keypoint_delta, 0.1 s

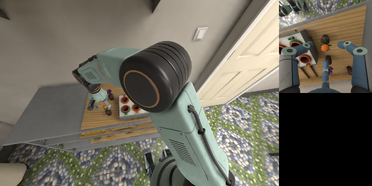R -229 517 307, 0 100 0, -81 0 58, 73, tips 0 -45 146, 39 23 147, -38 22 146. Base. Camera 668, 0 79 61, 100 0 0

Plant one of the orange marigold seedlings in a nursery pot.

R502509501493501503502499497t500505500i496497500m504498500 B500500500
